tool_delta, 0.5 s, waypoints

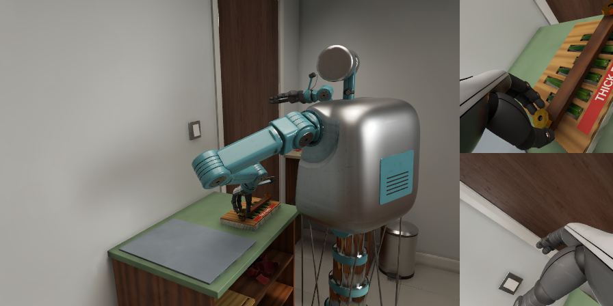R 208 108 1525, -98 3 -17, -16 23 96, 96, tips 15 -12 123, 21 106 124, 4 106 125. L 32 543 1239, 0 100 0, 59 0 -80, 33, tips 15 -23 125, 24 -71 125, 6 -71 125. Base. Camera 615, -1 23 97, 100 4 0

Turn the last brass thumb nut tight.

R500500500 L501500500500499502490t500497499i500507500m500507500 B500500500
